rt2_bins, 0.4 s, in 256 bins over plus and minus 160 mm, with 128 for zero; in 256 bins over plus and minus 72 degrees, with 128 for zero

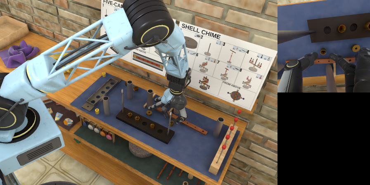R 717 -90 69, 0 1 -100, -25 97 1, 34, tips 0 -30 176, 30 116 164, 0 28 178, -30 125 157. Camera 79 -702 1078, 42 58 -70, 82 -57 1

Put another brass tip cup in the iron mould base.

0 129 127 120 128 128 128 197 128 128 128 128 128 128 128 128 128 128 128 128
